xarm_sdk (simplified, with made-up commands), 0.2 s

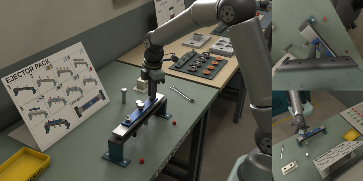R 516 -132 142, 0 0 -100, -82 58 0, 12. Camera 11 841 795, 44 -74 -50, -86 -52 1
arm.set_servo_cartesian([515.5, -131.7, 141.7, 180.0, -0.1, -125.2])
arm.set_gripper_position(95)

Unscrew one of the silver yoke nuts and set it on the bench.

arm.set_servo_cartesian([515.5, -131.7, 141.7, 180.0, -0.1, -99.6])
arm.set_gripper_position(56)
